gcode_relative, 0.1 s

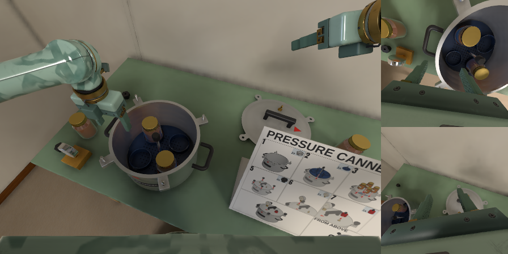R 514 -272 392, 71 18 -69, 24 -97 0, 60. L 429 224 194, -1 -1 -100, -24 -97 1, 78. Base. Head 0 56. Camera 131 0 618, 56 0 -83, 0 -100 0

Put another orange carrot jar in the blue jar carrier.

T2 G91 G1 X10.2 Y19.9 Z-2.4 A0.1 B-0.2 C0.9 S80.3
